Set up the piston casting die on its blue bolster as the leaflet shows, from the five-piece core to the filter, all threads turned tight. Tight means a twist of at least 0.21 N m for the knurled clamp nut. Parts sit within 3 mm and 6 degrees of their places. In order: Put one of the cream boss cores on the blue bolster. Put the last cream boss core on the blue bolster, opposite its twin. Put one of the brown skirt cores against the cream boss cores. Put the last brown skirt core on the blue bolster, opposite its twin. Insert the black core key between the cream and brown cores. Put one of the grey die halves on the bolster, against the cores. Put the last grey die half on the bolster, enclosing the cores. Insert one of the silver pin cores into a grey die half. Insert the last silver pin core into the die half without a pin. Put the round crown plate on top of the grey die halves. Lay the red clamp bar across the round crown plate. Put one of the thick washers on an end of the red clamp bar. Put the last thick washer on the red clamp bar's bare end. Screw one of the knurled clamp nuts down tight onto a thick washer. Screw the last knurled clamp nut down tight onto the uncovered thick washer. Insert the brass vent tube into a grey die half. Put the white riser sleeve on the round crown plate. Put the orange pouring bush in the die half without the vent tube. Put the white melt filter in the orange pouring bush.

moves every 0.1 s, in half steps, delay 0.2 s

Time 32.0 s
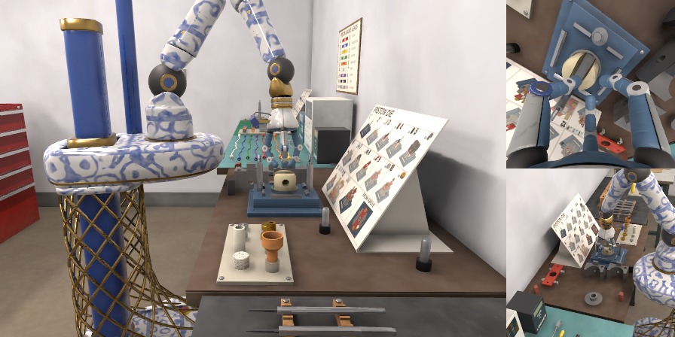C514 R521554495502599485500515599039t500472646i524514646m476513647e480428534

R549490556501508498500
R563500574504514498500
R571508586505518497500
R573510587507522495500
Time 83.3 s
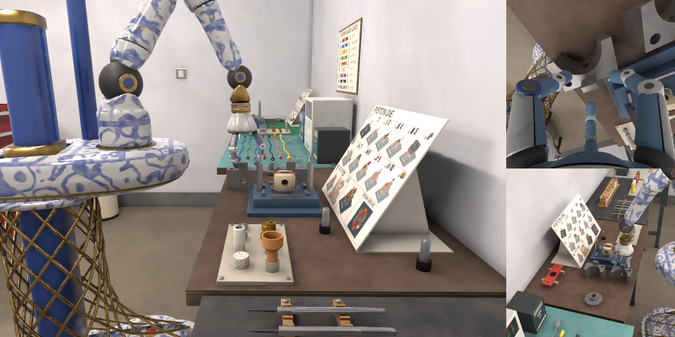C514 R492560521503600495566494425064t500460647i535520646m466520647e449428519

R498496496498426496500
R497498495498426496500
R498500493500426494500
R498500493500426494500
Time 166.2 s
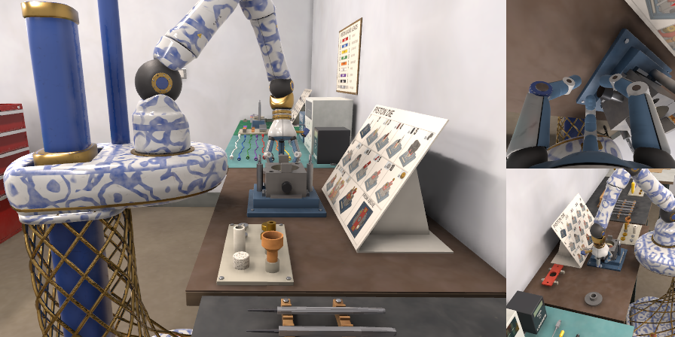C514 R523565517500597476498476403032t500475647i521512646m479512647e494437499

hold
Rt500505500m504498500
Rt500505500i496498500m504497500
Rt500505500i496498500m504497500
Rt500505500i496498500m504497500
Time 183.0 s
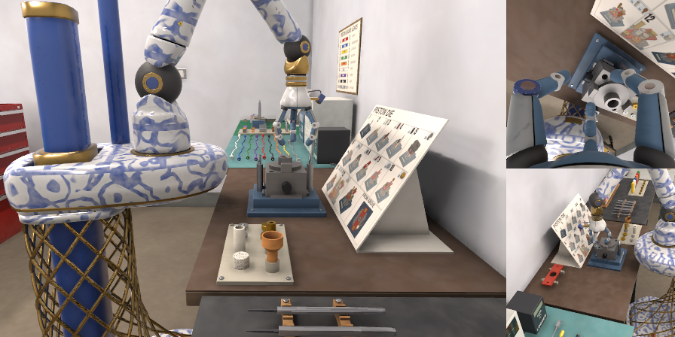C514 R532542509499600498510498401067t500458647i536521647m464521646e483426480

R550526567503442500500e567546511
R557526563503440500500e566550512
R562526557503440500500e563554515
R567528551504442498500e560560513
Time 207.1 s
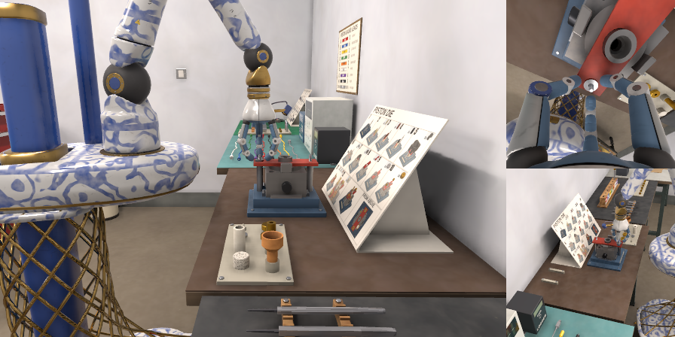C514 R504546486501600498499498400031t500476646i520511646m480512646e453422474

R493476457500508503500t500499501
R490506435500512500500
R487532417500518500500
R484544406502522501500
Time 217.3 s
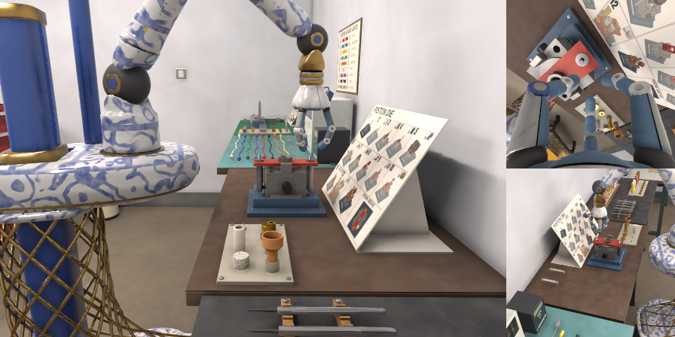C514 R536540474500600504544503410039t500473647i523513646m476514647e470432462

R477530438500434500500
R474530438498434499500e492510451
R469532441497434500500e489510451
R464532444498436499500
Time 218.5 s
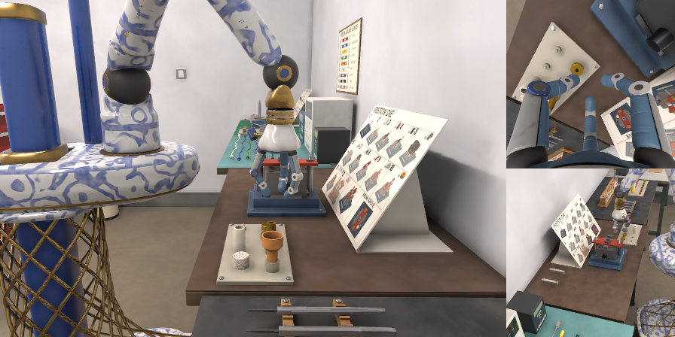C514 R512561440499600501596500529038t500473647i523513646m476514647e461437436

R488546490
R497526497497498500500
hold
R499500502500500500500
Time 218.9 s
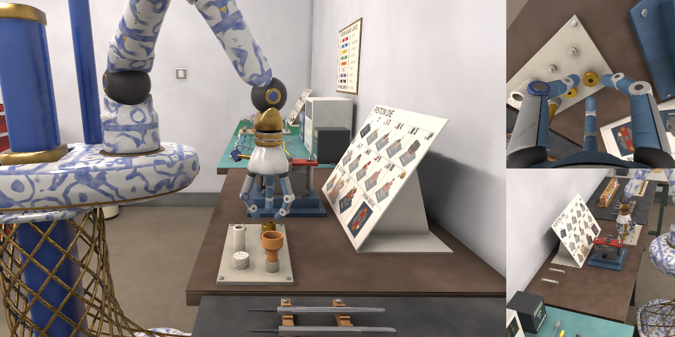C514 R509570437499600500592500539038t500473647i523513646m476514647e463442432

hold
R500500500
R500502500
R500512500
R500522500498500499500
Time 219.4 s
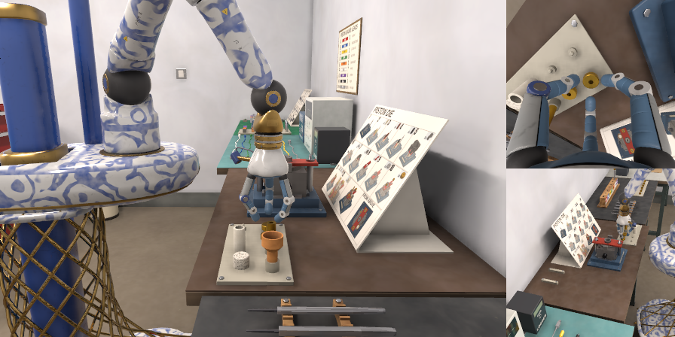C514 R509570437499600500592500539038t500473647i523513646m476514647e463442432

R500528500
R500526500
R500516500
hold
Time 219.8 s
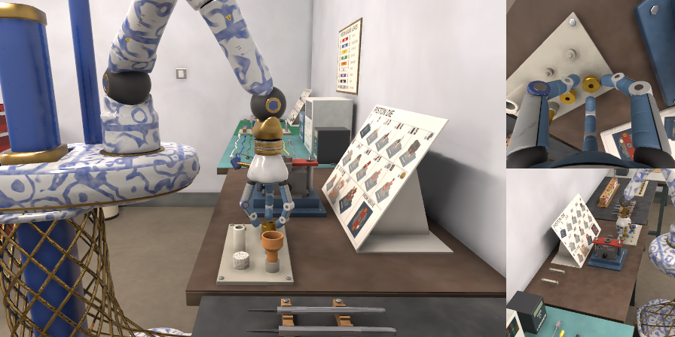C514 R509575437500600500592500539038t500473647i523513646m476514647e467445431

hold
hold
Rt500503500i498499500m503499500
Rt500505500i496498500m505497500
Rt500505500
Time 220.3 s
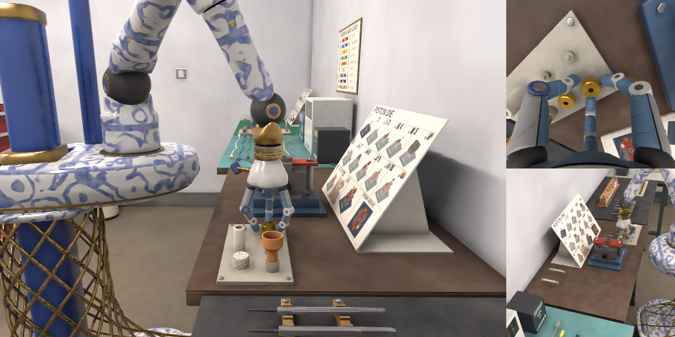C514 R509576437500600500592500539038t500473647i523513646m476513647e467445432

Rt500505500i496498500m505497500
Rt500505500i496498500m505497500
Rt500505500i496498500m505497500
Rt500502499i499499499m503499498
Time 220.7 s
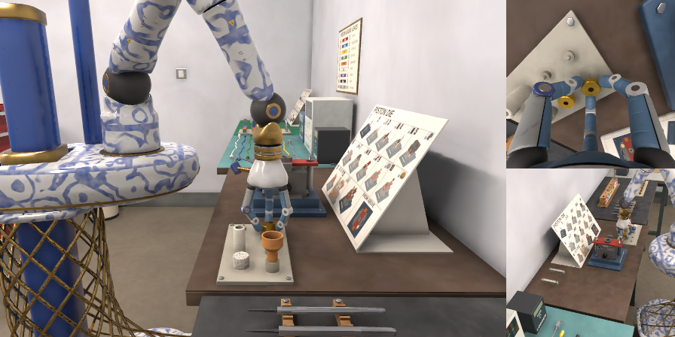C514 R509576437500600500592500539026t500480647i519511647m481511648e467445432

R500500500t500505497i495497497m507496496
Rt500508496i491494495m511494494
Rt500509496i488494495m512492494
hold
Rt500506498i492497497m507495497
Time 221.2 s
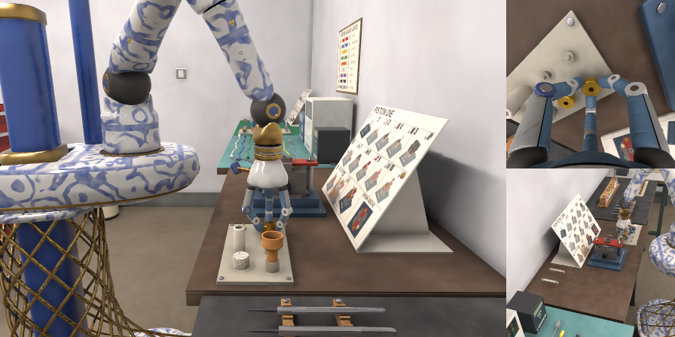C514 R509576437500600500592500539024t500480646i519510646m483511646e467445432

hold
hold
R500480500i493496497m508495496
R500460503500498500500
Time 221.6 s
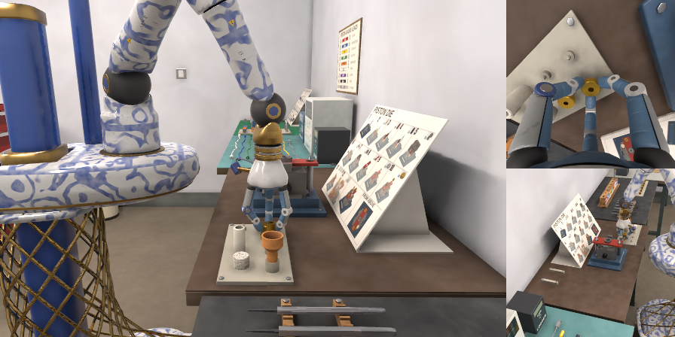C514 R509576437500600500592500539024t500480647i518511646m482510647e467445432

R498442517500482500500
R497438531500462500500
R497446540502444501500t500508496i491495496m510494495
R497460543502434501500i490495495m511494495e476486500
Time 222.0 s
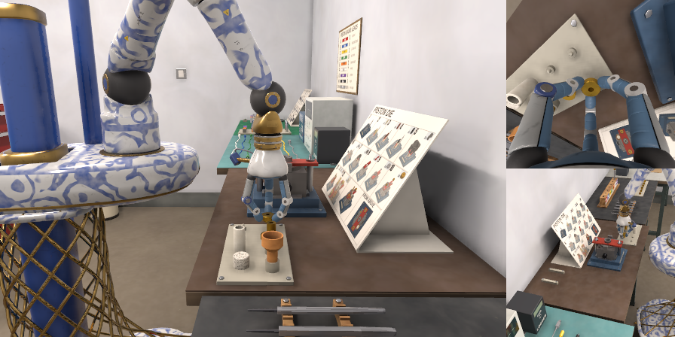C514 R509567439500600499588500547024t500480647i518510646m482510647e461439434

R499468544502428501500t500509496e481492497
R497472543500426500500i489494495e484494497
R496472541500426500500m511493495
R497472540502426501500
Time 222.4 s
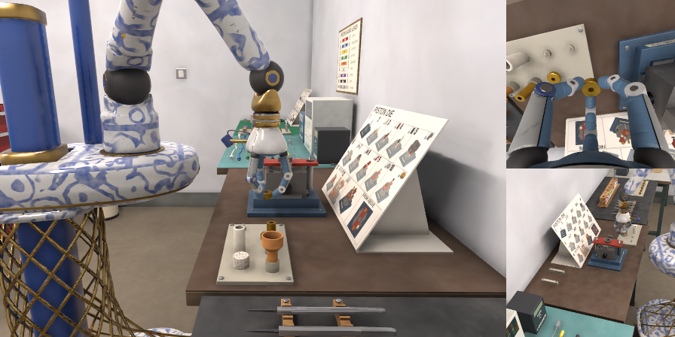C514 R508559448500600499555501583024t500481646i518510646m483510647e456436435

R499472541502426501500
R499472541502426501500
R499470541502426501500
R497470540500426500500e492504488
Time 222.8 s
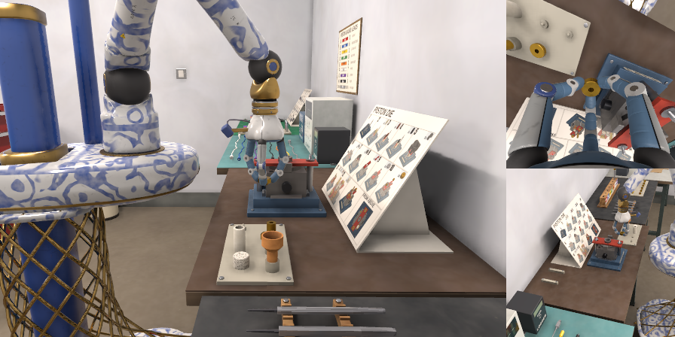C514 R507553456500600499504501600024t500481646i518510646m482510647e454435434

R497472543500426500500
R497472543502426501500
R497472543502426501500
R499470541502428501500
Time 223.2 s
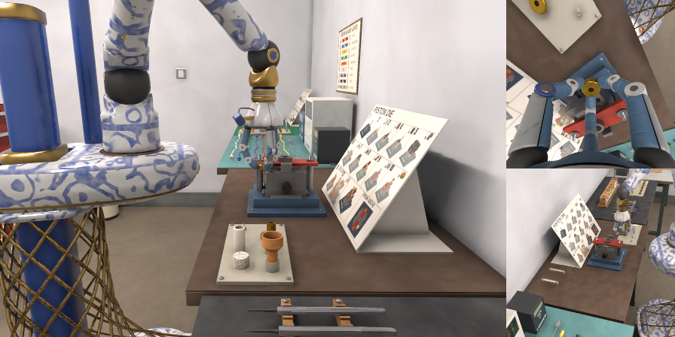C514 R507547465500600498451502587024t500481646i518510646m482510647e452435432

R497470540500426500500
R497470543500426500500
R496470544502428501500e513520482
R498472546502434501500e519522485
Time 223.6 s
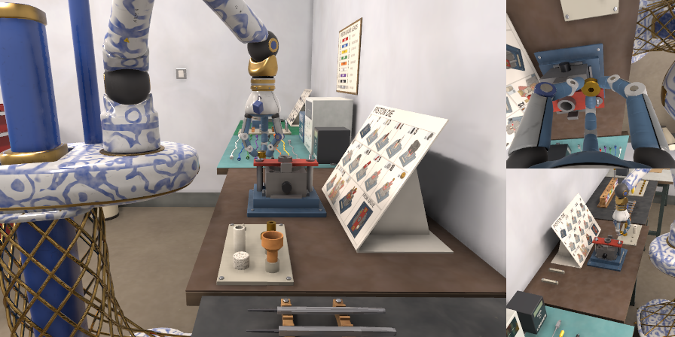C514 R506541473500600498413501550024t500481646i518510646m482510647e453437431

R498484546502448501500
R497500543500464500500
R498520530500480500500
R498532514
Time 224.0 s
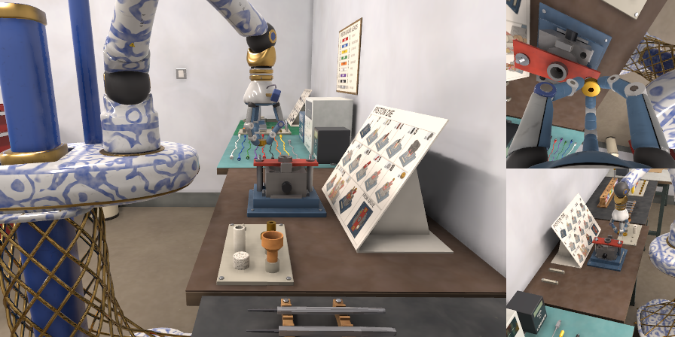C514 R506536483500600498400500508024t500481646i518510646m482510647e458440429

R499524504502498501500
hold
hold
hold
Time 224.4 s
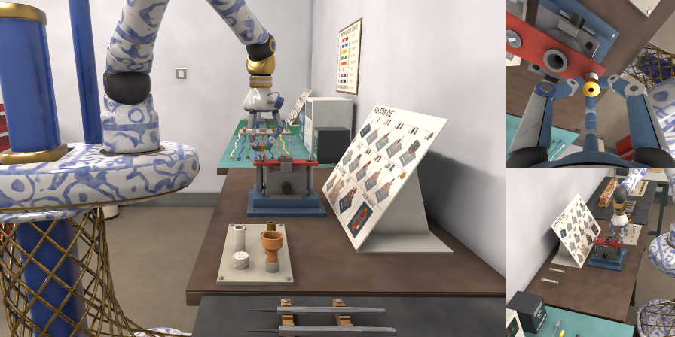C514 R506541486500600498400500502024t500481646i518510646m482510647e462442430

R500502500501500498500
R500506497
R500508497503498500500
R500508500
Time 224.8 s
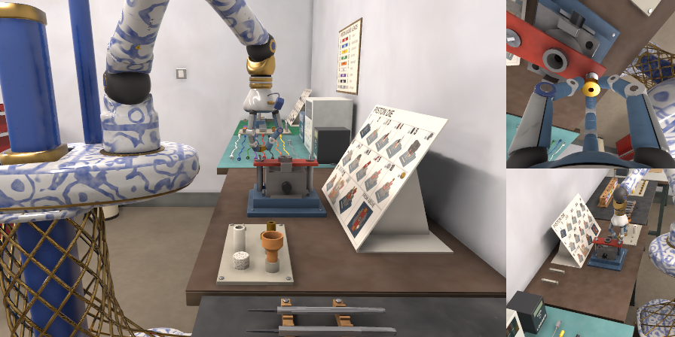C514 R506542486500600499400500502024t500481646i518510646m482510647e461442430

R500510500
R500512500
R500512500
R500496500
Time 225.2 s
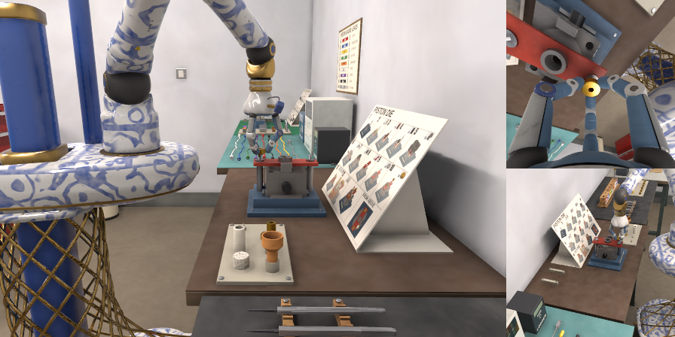C514 R505544486500600500400500501024t500481646i518510646m482510647e462443429

hold
hold
hold
hold
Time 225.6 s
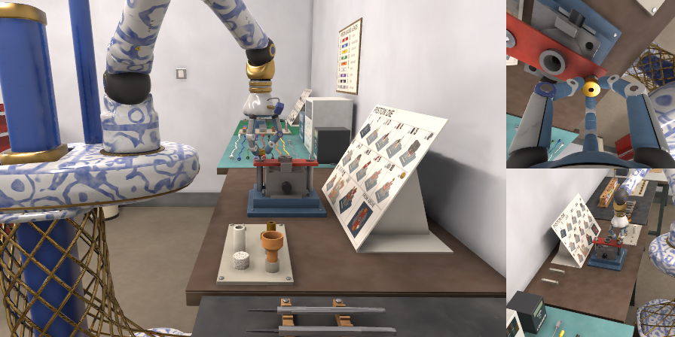C514 R505544486500600500400500501024t500481646i518510646m482510647e462443429

hold
R500496500
R500494500
R500494500498502499500
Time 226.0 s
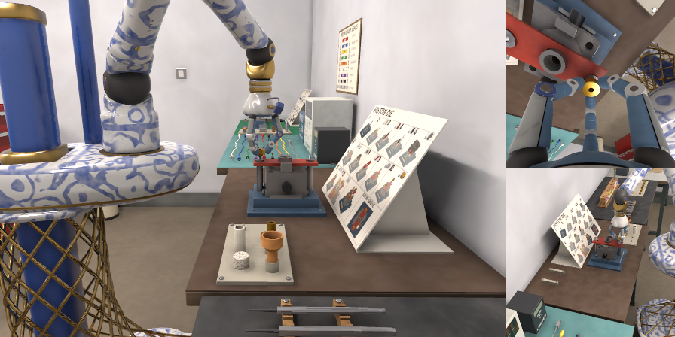C514 R505544486500600500400500501024t500481646i518510646m482510647e462443429

R500494500500502497500
R499496502
hold
hold
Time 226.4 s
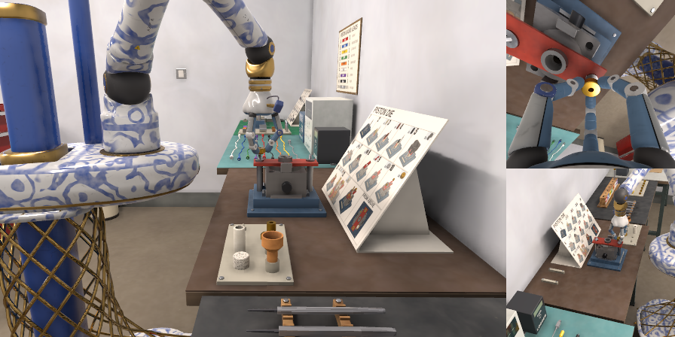C514 R505542486502600500400502502024t500481646i518510646m482510647e461442429

hold
R500502500
R500506500500498503500
R500508500
R500508500
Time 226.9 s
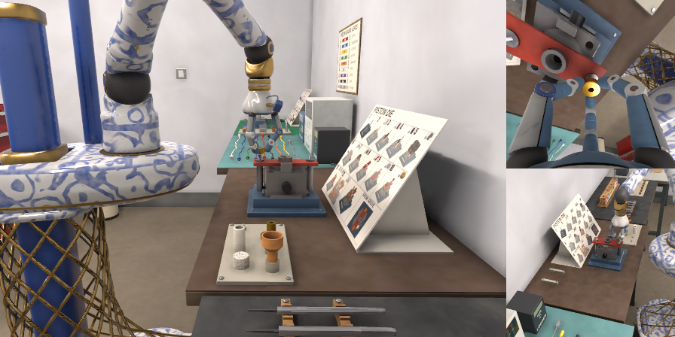C514 R505543486501600500400501502024t500481646i518510646m482510647e462442429

R500506500
R500506500
R500508500
R500508500
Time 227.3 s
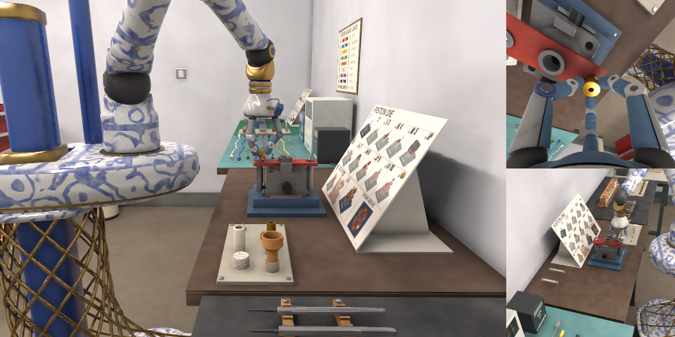C514 R505544486500600500400500501024t500481646i518510646m482510647e463443429

R500506500
R500498500
hold
hold
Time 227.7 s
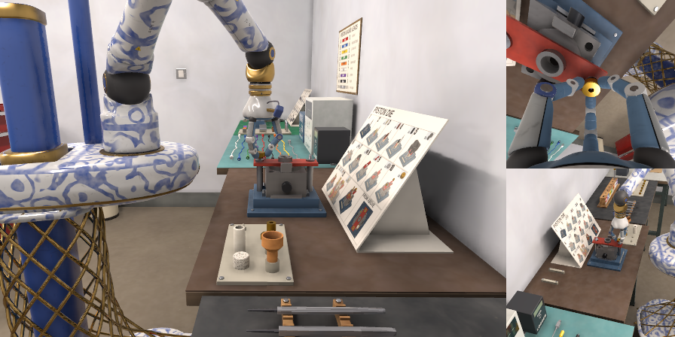C514 R505546486500600500400500501024t500481646i518510646m482510647e463443429

hold
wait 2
R502500501500522500500
R502500501500550500500
R502500501499580502500
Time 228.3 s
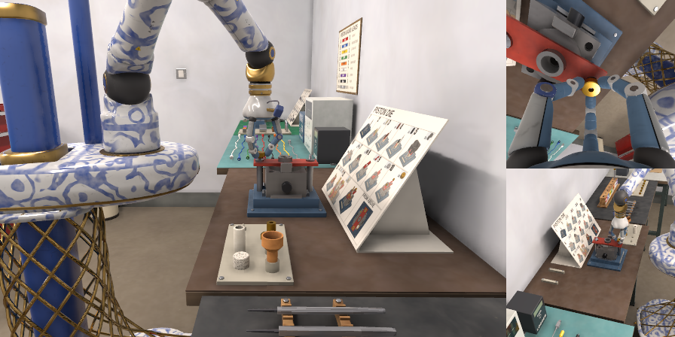C514 R505545486500600500400500507024t500481646i518510646m483511647e463443430

R500502500500602500500
R500500500498614499500
R500500500498616499500t500507497i488496495m510491494
R502502501500616500500e491470550
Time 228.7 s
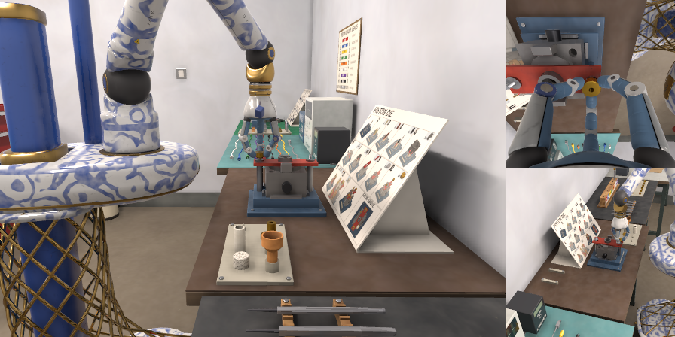C514 R505546486501600500427501569024t500481646i519510646m483511647e460435439

R502500501500614500500
R502500501500614500500
R502500501498616499500t500508497m509492495
R502500501498616499500
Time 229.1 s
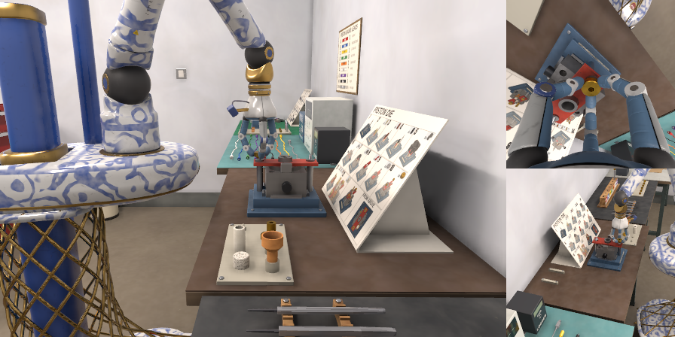C514 R505546486501600499502501600024t500480646i519510646m484510646e458428451

R502502501500616500500e497488537
R502500501500614500500
R502500501500614500500
R502502501498614499500
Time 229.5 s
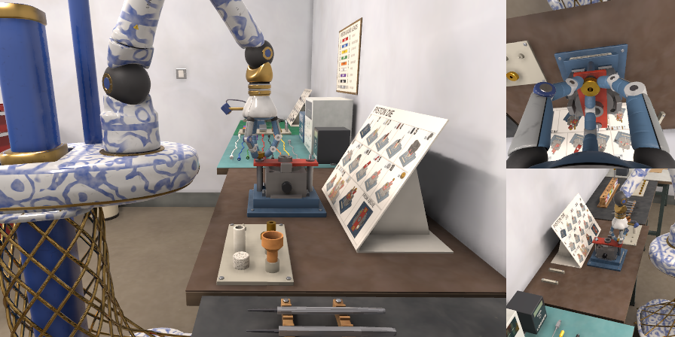C514 R505546486500600498577502564024t500479647i518509646m483509646e457425460

R502500501498616499500
R502500501500616500500e499496520
R501502498500616500500
R501502498498614499500
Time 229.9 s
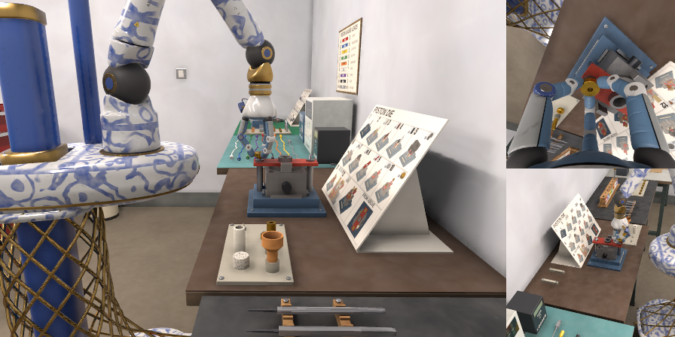C514 R505546486499600498599501486024t500479647i517509646m482508646e456424466

R502500501498614499500t500510496i490497496m511495495
R502500501498616499500
R500502500500616500500
R500500500500614500500e499498510
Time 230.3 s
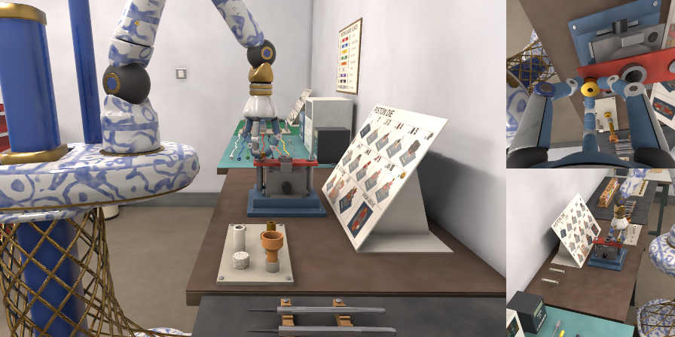C514 R505546486498600498555500417024t500480647i517510646m482509647e456423471

R501500498498614499500i491495496
R501502498498616499500
R500500500498616499500
R502500501498616499500
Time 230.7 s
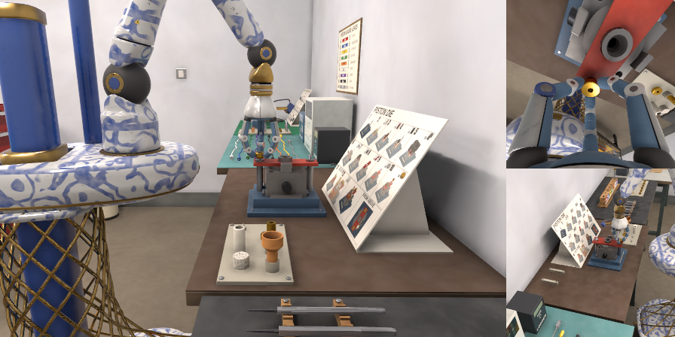C514 R505546486498600500475499403024t500481646i517510646m482510647e455422474

R502500501500612500500
R500500500500596500500
R500500500500574500500i489494495m511492494e500500503
R500500500500542500500
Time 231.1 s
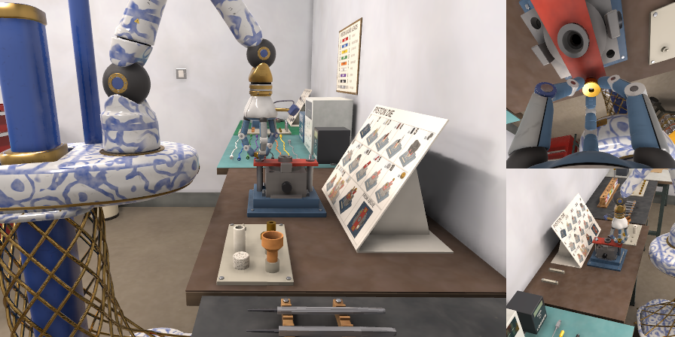C514 R505546487498600501413499450024t500481646i518511646m482511647e454422477

hold
hold
hold
R500500500497496500500t500504499i494497498m506496498
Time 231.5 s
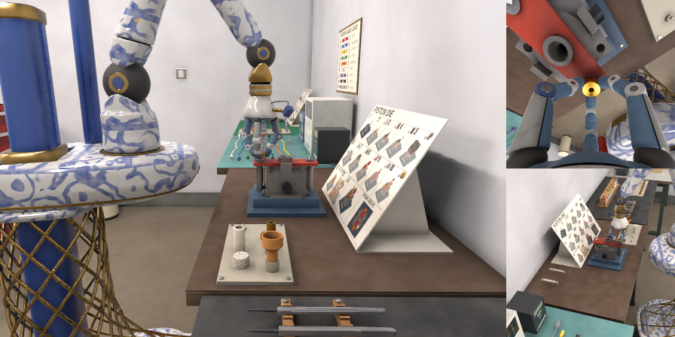C514 R505546487498600501406499467024t500481646i518511646m482511646e454422477

R500500500497494500500t500501500i499500500m501500500
R500500500498490499500t500499500i501500500m499501500
R500500500500486500500t500498500i501501500m499501500
R500500500500472500500t500498499i502501499m498501499
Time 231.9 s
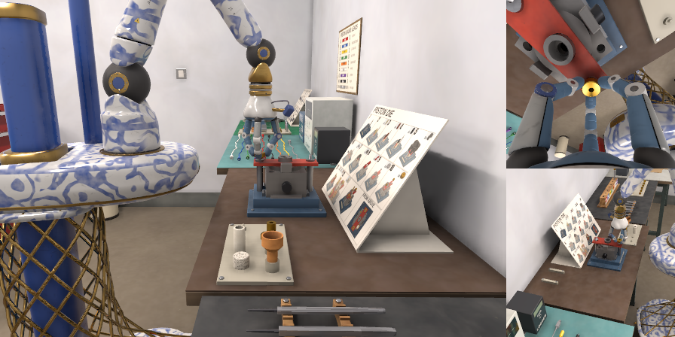C514 R505546486499600500407499463026t500480647i519512647m481511647e454422477

R500500500498456499500t500498500i502501500
R500500500500428500500t500499500
R500500500500402500500
R500500500500390500500t500499500i500499500
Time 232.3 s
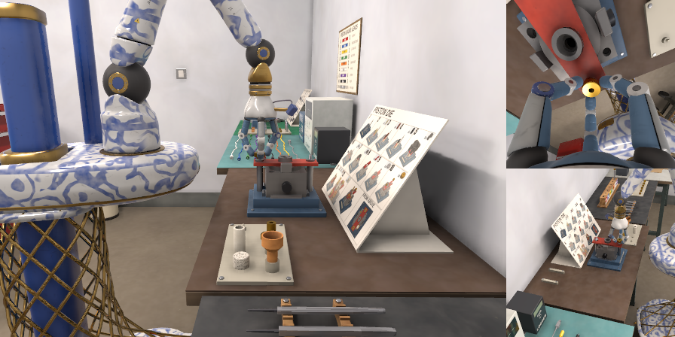C514 R505546487499600499424499435031t500478646i521513646m479512646e454422476

R499500502502388501500t500498500
R499500502502386501500
R500500500502386501500
R498500499500388500500e501504477
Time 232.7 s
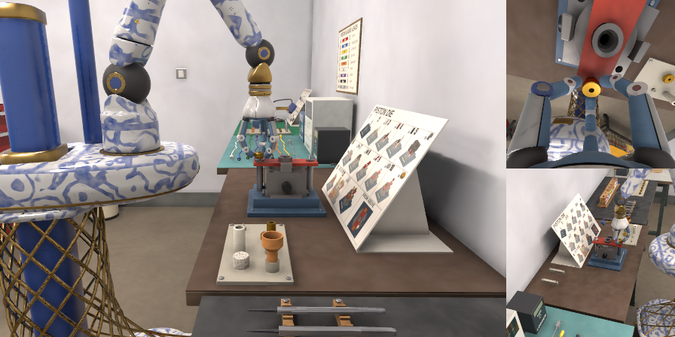C514 R505546487499600499495499400032t500476646i521512646m479512646e455422474

R498500499500388500500
R498500499502388501500
R499500502502388501500
R500500500500388500500
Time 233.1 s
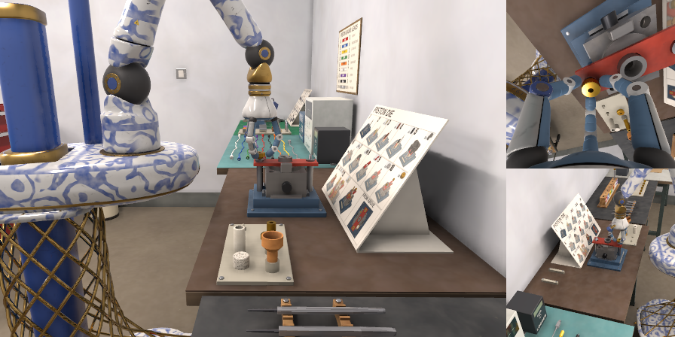C514 R504546486499600499570500429032t500476646i521512646m479512646e455423470

R498500499500388500500
R498500499500388503500e505506470
R498500499500388503500
R500500497502388501500
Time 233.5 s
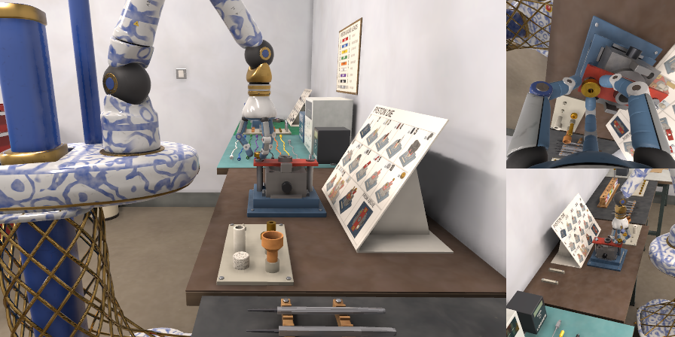C514 R504546486499600499600501503032t500476646i521512646m479512646e456424465

R500500497500388500500
R500500500500386500500e507510464
R500500500502386501500
R501500498502388501500
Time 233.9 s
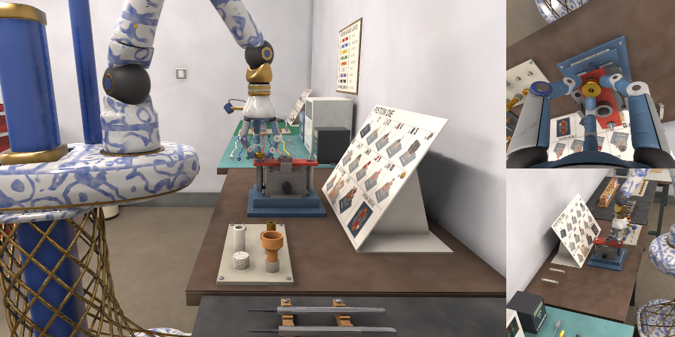C514 R504546486499600498565502576032t500476646i521512646m479512646e457425458

R501500498500388500500
R503500500500388500500e511522454
R501500498500392500500
R500500500500406500500
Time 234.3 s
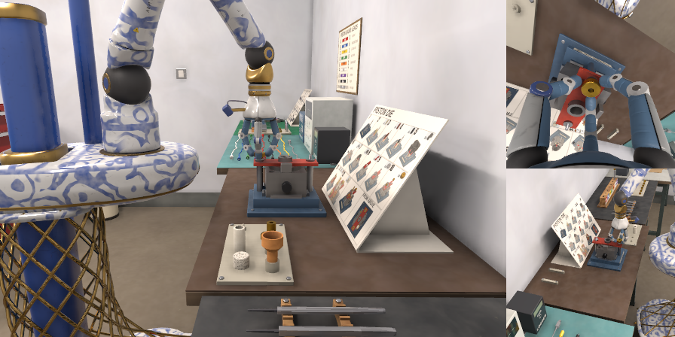C514 R505546486500600498489502599032t500476646i521512646m479512646e458429449

R500500500500426500500
R500500500500458500500
hold
hold
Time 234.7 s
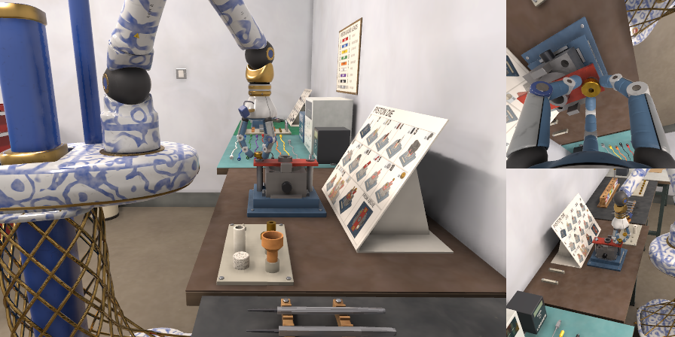C514 R505546485500600498439501579032t500476646i521512646m479512646e460433443

hold
R500498500500504500500t500505500i496498500m503498500
R499498502500508500500
R499500502500512500500t500505500i496498500m503498500
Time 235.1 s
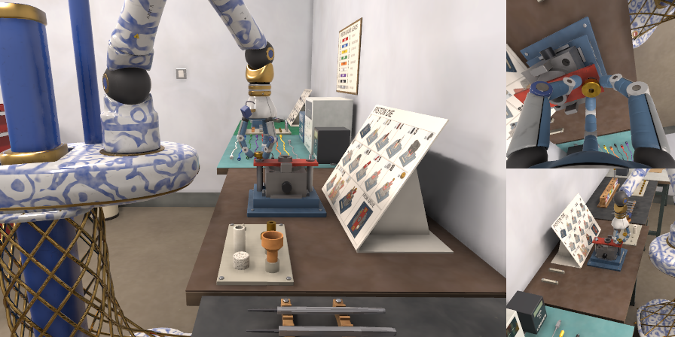C514 R505546485500600498440501580031t500477647i520511646m479512646e460433443

R500500500500516500500t500501500i499500500m501500500
R500500500500528500500t500504498i495498498m504498498e499496507
R499500502500546500500t500507497i491496496m508495496
R499500502500576500500i490496495m509493495
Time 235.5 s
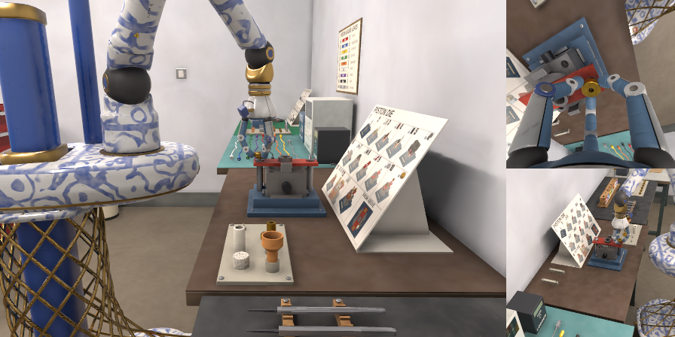C514 R505546486500600498451502587027t500480647i519510647m481512647e459432444

R499498502500602500500t500506498i492497497m507495497
R499498502500616500500t500507497i491498496
R499498502500620500500i490497496m509494496
R499498502500620500500t500509496i489497495m510493495e493486539
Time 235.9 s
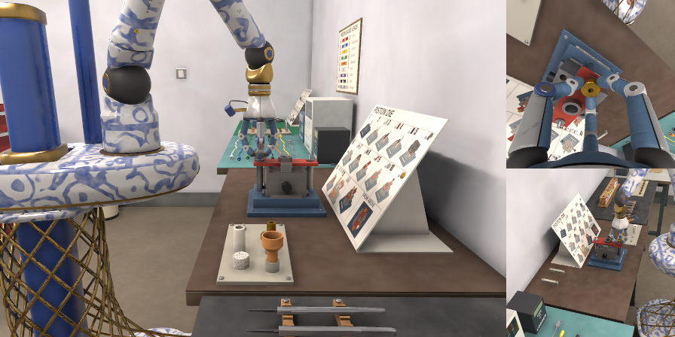C514 R504546486499600499516502599025t500480647i518509646m481511646e458427453

R500498503500618500500
R500498503500618500500i490497496
R500498503498620499500t500508497i490496496
R502498501498620499500
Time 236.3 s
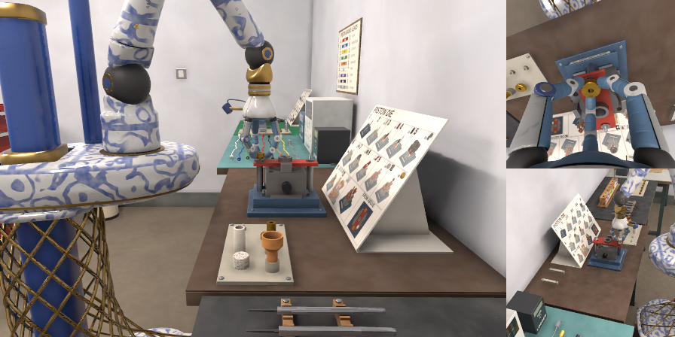C514 R504546486499600499586501551025t500480646i517509646m481511646e456424461

R502498501500618500500e494494522
R502498501500618500500
R500498500500620500500
R502498501498620499500
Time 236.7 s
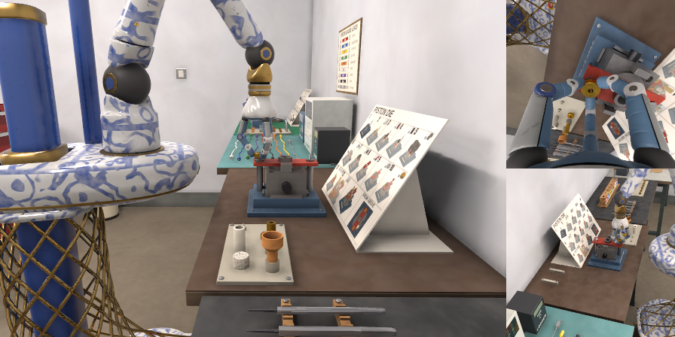C514 R504546487499600499594501467025t500481646i517509646m481511646e456423467

R502498501498618499500
R502498501498618499500
R500498500498620499500e497498513
R500498500500620500500
